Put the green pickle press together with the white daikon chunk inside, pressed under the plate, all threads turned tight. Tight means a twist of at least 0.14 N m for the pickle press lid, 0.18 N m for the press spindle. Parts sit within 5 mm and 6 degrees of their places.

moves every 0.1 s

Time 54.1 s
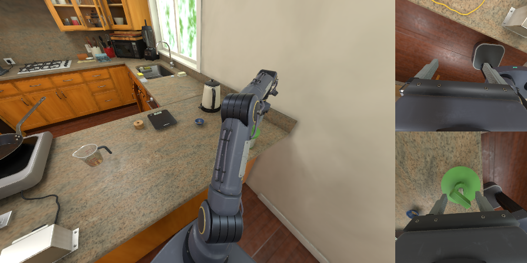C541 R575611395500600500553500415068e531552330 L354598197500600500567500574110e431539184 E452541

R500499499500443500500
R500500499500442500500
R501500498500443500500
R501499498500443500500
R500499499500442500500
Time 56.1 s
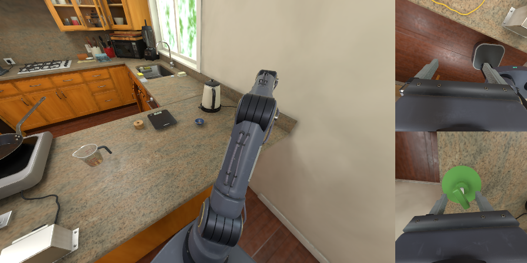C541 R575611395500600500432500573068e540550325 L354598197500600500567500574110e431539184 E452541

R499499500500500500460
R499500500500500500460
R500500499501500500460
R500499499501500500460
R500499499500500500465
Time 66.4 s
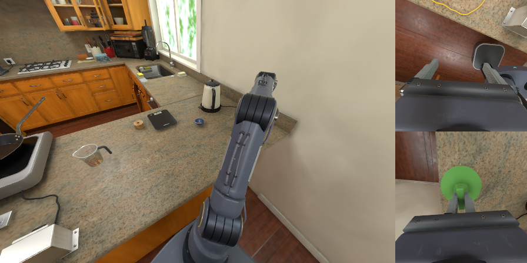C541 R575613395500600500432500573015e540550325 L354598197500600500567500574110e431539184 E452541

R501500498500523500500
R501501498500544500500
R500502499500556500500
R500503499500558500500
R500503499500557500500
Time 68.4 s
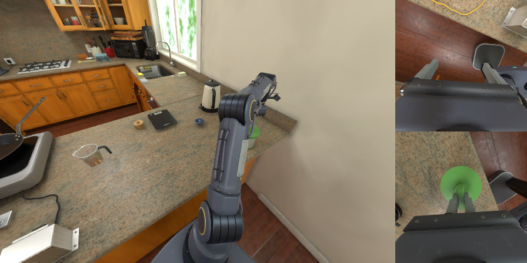C541 R575614395500600500503500400015e529553332 L354598197500600500567500574110e431539184 E452541

R501506499500558500500
R501506499500558500500
R501505499500557500500
R501504498500559500500
R501503498500559500500
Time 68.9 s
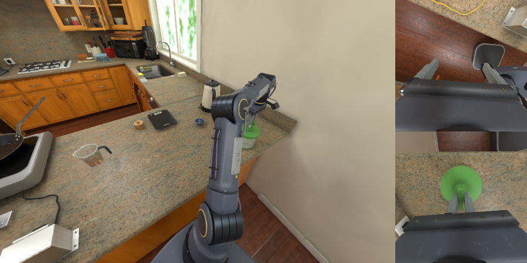C541 R575614395500600501414500449015e525555335 L354598197500600500567500574110e431539184 E452541

R501502499500557500500
R501501499499558500500
R501500499500555500540e490509510
R501500498500535500540
R500500498500514500540
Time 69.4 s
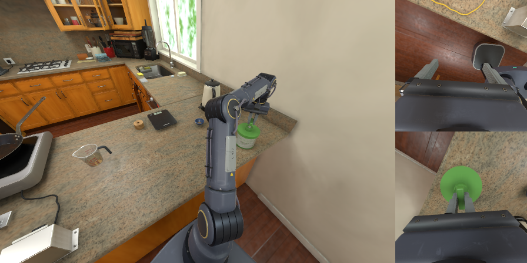C541 R575614395500600501407500536015e520558339 L354598197500600500567500574110e431539184 E452541

R500500498500502500540
R500499499500500500539
hold
hold
hold
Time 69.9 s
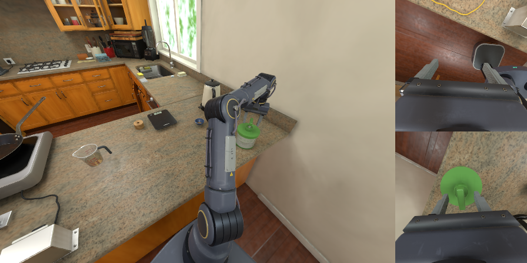C541 R575614395500600500408500538068e520558339 L354598197500600500567500574110e431539184 E452541

hold
hold
R500499499500496500500
R500499499500476500500
R501499499500455500500
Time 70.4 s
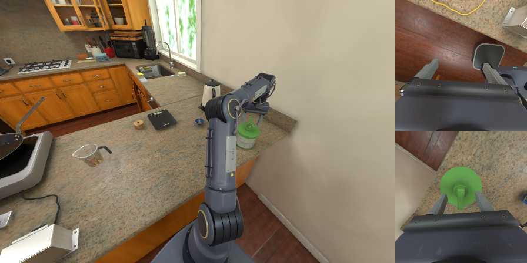C541 R575614395500600500403500526069e521557339 L354598197500600500567500574110e431539184 E452541

R501499499500444500500
R501500499500442500500
R500500499500443500500
R501499499500442500500
R501499499500442500500
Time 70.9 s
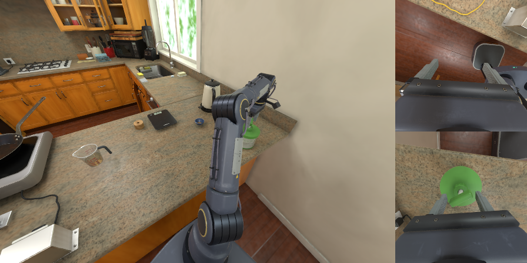C541 R575614395500600500435500424069e526554335 L354598197500600500567500574110e431539184 E452541

R501499499500442500500
R500499498500442500500
R500499499500442501500
R500500499500443501500
R501500499500442500500
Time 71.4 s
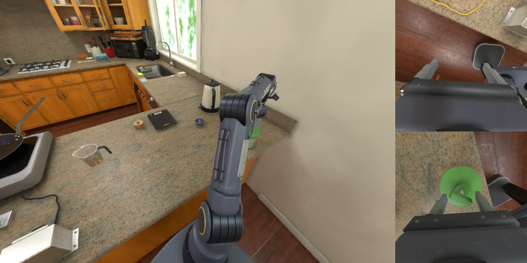C541 R575615395500600500533500406069e530552332 L354598197500600500567500574110e431539184 E452541

R500499498500442500500
R500499499500442500500e503498498
R501499499500443500500
R501500499500442500500
R501499499500443500500
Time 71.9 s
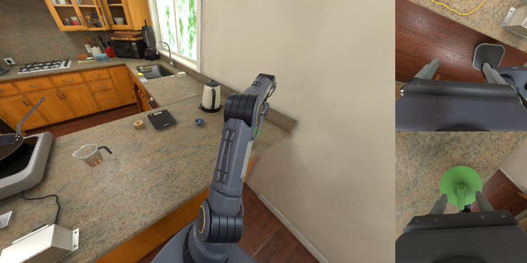C541 R575615395500600499598500482069e533552330 L354599197500600500567500574110e431539184 E452541

R500499499500442500500
R500499499500442500500
R500500499500442500500
R501499499500443500500
R500499499500442500500
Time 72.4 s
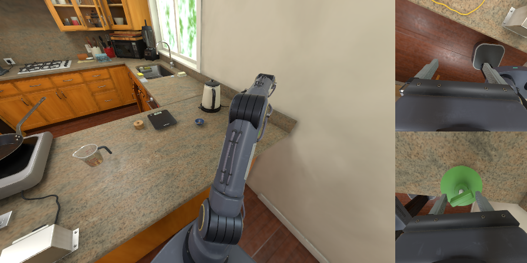C541 R575615395500600499565500576069e536551328 L354598197500600500567500574110e431539184 E452541

R501499499500443500500
R500499499500442500500
R500499499500443500500
R500500499500443501500
R500500499500442500500
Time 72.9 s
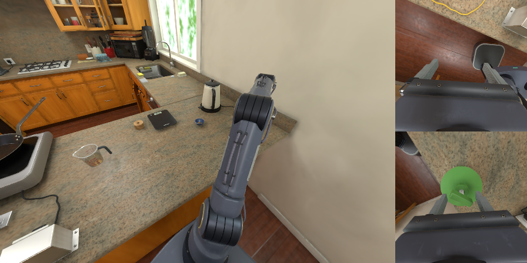C541 R575615395500600500466500594069e538551326 L354598197500600500567500574110e431539184 E452541

R501499499500446500500
R500499499500466500500
hold
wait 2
R501499499500500500460
R501499499500500500460
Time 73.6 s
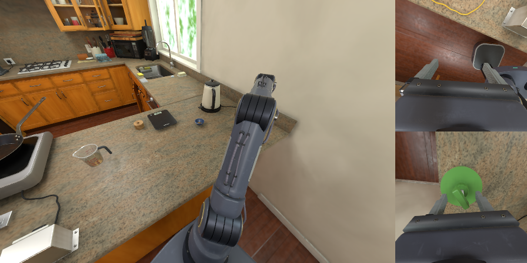C541 R575615395500600500432501573069e540551326 L354598197500600500567500574110e431539184 E452541

R500499499500500500460
hold
hold
R501500499501500500460
R501500499501500500461
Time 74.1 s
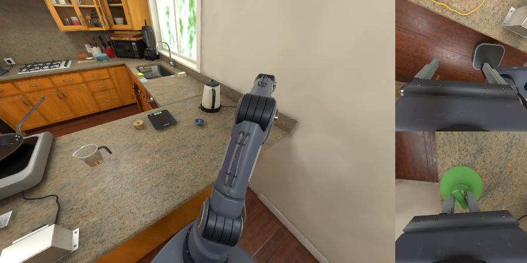C541 R575615395501600500432500573029e540550325 L354598197500600500567500574110e431539184 E452541

hold
R500499499
hold
hold
hold
R500499499500512500500
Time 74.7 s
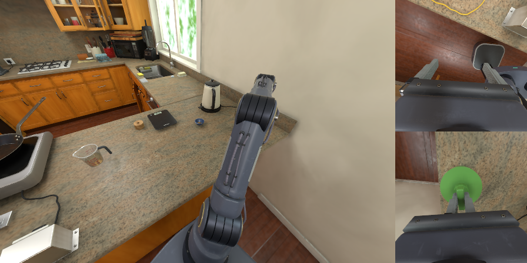C541 R575615395501600500432500573015e540550325 L354598197500600500567500574110e431539184 E452541

R500500499500534500500
R501501499500551501500
R501502499500557501500
R500502499500558500500
R500503499500558500500
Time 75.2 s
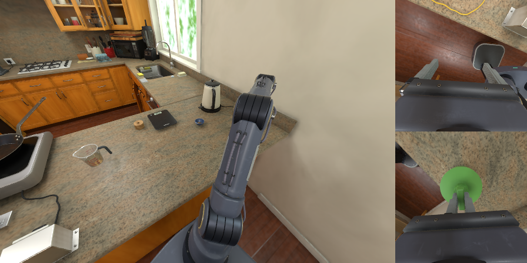C541 R575615395500600500499500600015e538551326 L354599197500600500567500574110e431539184 E452541

R501504498500557501500
R501504498500558501500e492502505
R500505498500557500500
R500505498500557500500
R500505498500557501500
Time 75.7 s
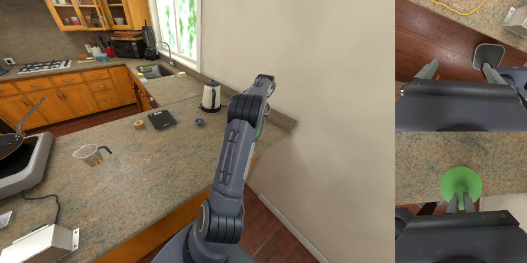C541 R575615395501600500590499543015e535551328 L354599197500600500567500574110e431539184 E452541

R500505498500559501500
R500505498500559500500
R500505498500558500500
R500505498500557501500
R500505499500557501500
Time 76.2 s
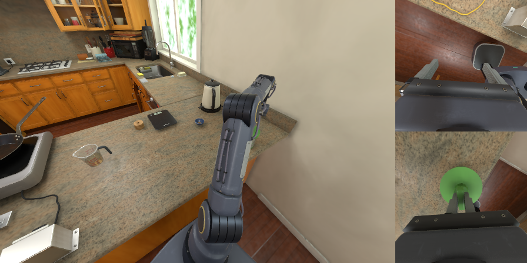C541 R575616395500600500588500452015e532552330 L354598197500600500567500574110e431539184 E452541

R499505499500558500500
R499505499500558500500
R499505498500558500500
R499505499500557500500
R499505499500558500500e489505508
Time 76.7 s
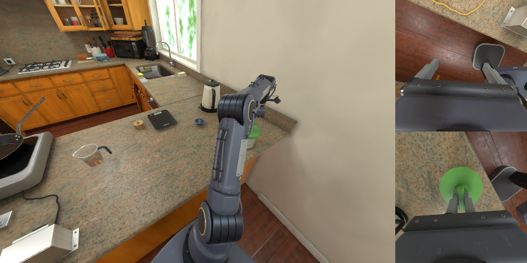C541 R575616395500600500491500400015e528553333 L354598197500600500567500574110e431539184 E452541

R499505499500557500500
R499505499499557500500
R499504499500559500500
R499503499500557500500
R499502499499558500500
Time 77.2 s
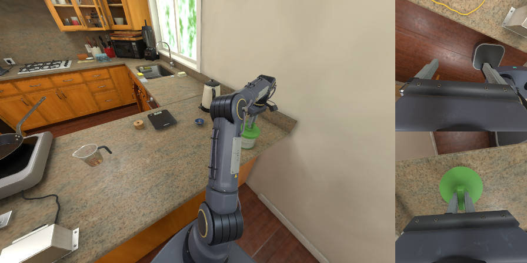C541 R575616395500600501409500458015e524555336 L354598197500600500567500574110e431539184 E452541

R499501499499557500500
R499500499500557500500
R499499499500544500540
R500499500499522500540
R500499500500507500540
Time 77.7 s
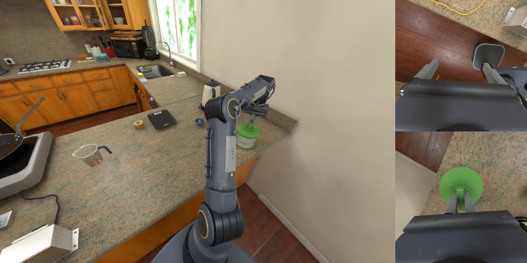C541 R575616395500600500407500536015e520558339 L354598197500600500567500574110e431539184 E452541

R501499499500501500540
R501499498500500500540
R501499498500500500536
R500500499
hold
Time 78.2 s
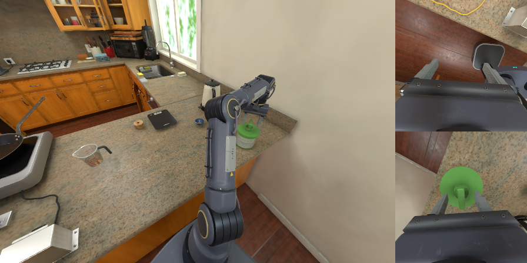C541 R575616395500600500408500538069e520558339 L354598197500600500567500574110e431539184 E452541

hold
hold
R501499499500487500500
R501499499500465500500e503498498
R501499499500448500500
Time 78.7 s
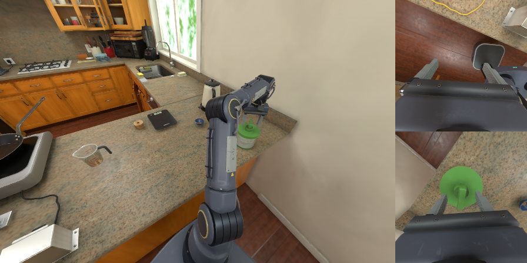C541 R575616395500600500401500516069e521557339 L354598197500600500567500574110e431539184 E452541

R500499498500444500500
R501499498500442500500
R501499499500442500500
R500499500500443500500
R500499499500444500500
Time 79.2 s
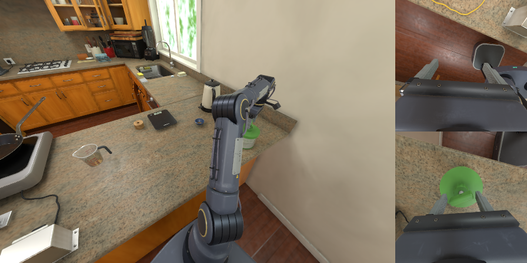C541 R575616395500600500444500417069e525554335 L354598197500600500567500574110e431539184 E452541

R500500499500443500500
R501500499500442500500
R500499499500442500500
R500499499500443500500
R500499498500443500500
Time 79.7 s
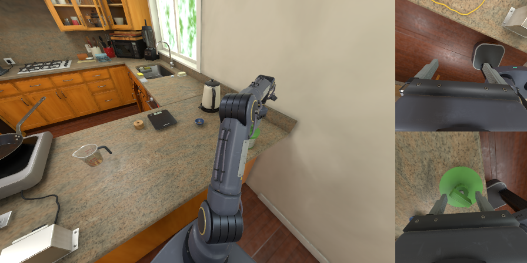C541 R575616395500600500535500406069e530552331 L354598197500600500567500574110e431539184 E452541

R501499499500443500500
R501499499499443500500
R501499499499443500500
R500500499500443500500
R500500499500443500500
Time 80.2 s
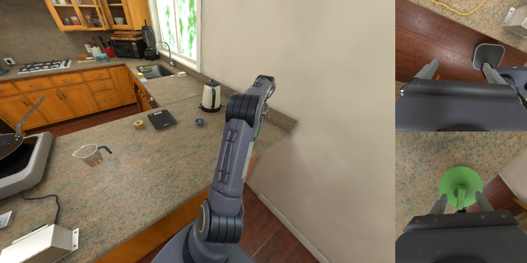C541 R575616395500600500600500492069e534551329 L354598197500600500567500574110e431539184 E452541

R500499499500442500500
R500499499500442500500
R501499499500443500500
R500499499500442500500
R500499499500442500500
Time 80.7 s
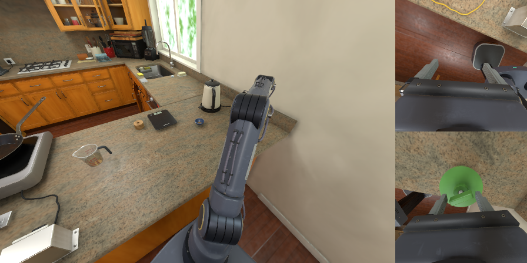C541 R575616395500600500565500576069e537551327 L354598197500600500567500574110e431539184 E452541

R501500499500442500500e502500499
R501500499500442500500
R500500499500442500500
R500499499500442500500
R500499499500443500500
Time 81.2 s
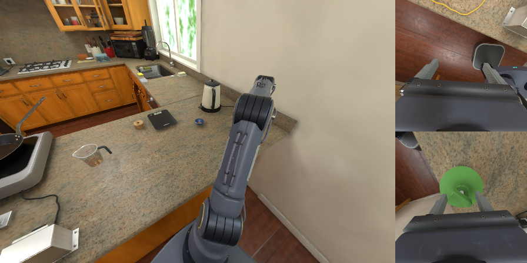C541 R575617395500600500467500594069e538551326 L354598197500600500567500574110e431539184 E452541

R500499499500455500500
R500499499500477500500
hold
hold
hold
R501499499500500500460
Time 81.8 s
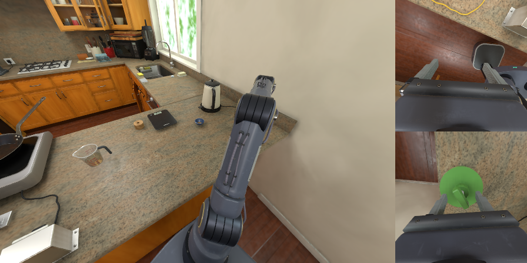C541 R575616395501600500432500573069e539550326 L354598197500600500567500574110e431539184 E452541

R501499499500500500460
R500500499500500500460
R500500499500500500460
R500499499500500500460
R500499499500500500464
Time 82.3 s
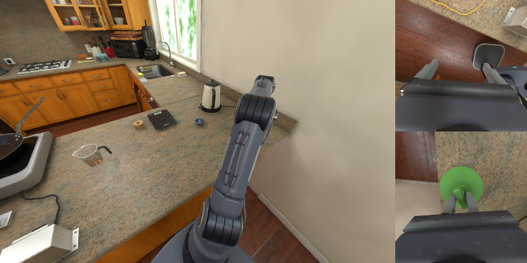C541 R575616395501600500432500573025e539551326 L354598197500600500567500574110e431539184 E452541

hold
hold
R501500499500512500500
R501501499500533500500
R500501499500550500500
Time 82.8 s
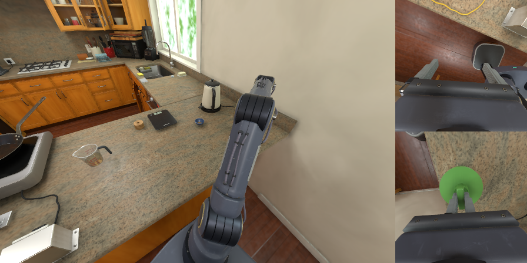C541 R575617395500600500457500590015e539551326 L354598197500600500567500574110e431539184 E452541

R500502499500555500500
R500503499500556500500
R501503499500556500500
R501504499500555500500
R500505499500556500500
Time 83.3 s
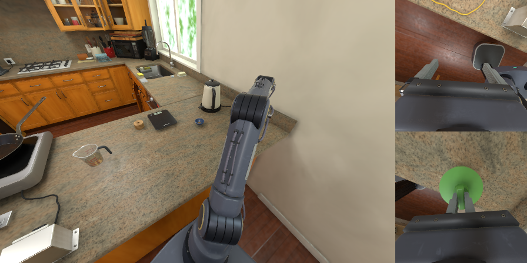C541 R575617395500600500554500584015e537551328 L354598197500600500567500574110e431539184 E452541

R500505499500555500500
R500506499500555500500
R501507499500556500500
R501507499500556500500
R500507499500543500500
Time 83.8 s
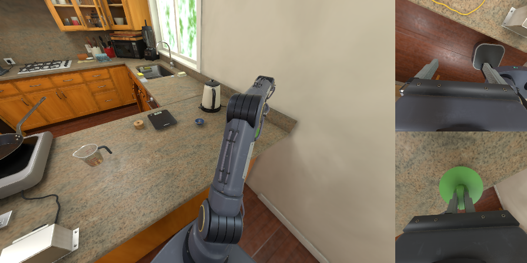C541 R575617395500600500600500509015e534552329 L354598197500600500567500574110e431539184 E452541

R500507499500522500500
hold
hold
R501503499
R501500499500501500531
hold
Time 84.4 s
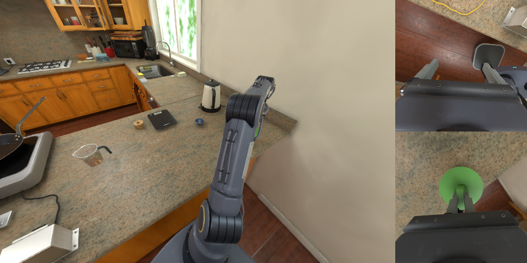C541 R575617395500600500600500490015e534551329 L354598197500600500567500574110e431539184 E452541

hold
hold
R500499499
hold
R500497499
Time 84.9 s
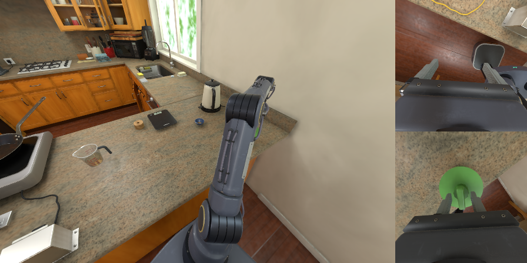C541 R575617395500600500599500490046e534551329 L354598197500600500567500574110e431539184 E452541

R501487499
R500475498
R497466493
R494464486
R489467475
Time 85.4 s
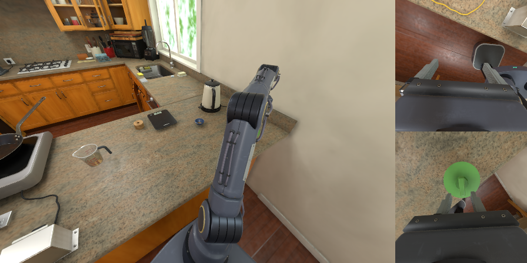C541 R574605393500600500599500489046e534549325 L354598197500600500567500574110e431539184 E452541

R485474467
R484484467
R488492474
R493497485
hold
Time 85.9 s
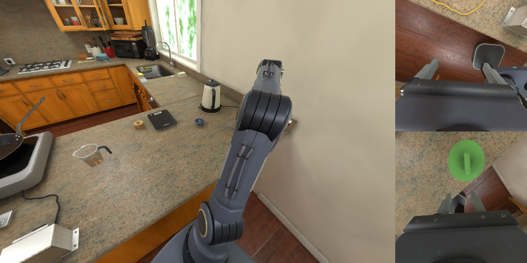C541 R567597380500600500599500490046e535540308 L354598197500600500567500574110e431539184 E452541

hold
hold
hold
hold
hold
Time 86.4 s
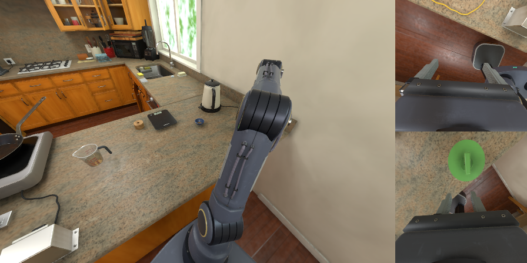C541 R567597380500600500599500490046e535540308 L354598197500600500567500574110e431539184 E452541

hold
hold
hold
hold
hold
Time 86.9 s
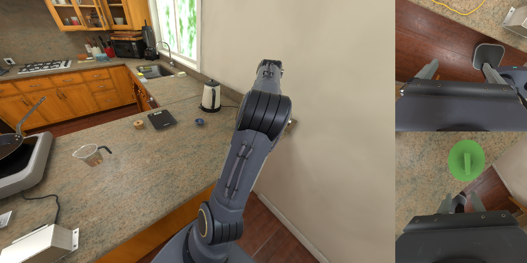C541 R567597380500600500599500490046e535540308 L354598197500600500567500574110e431539184 E452541

done
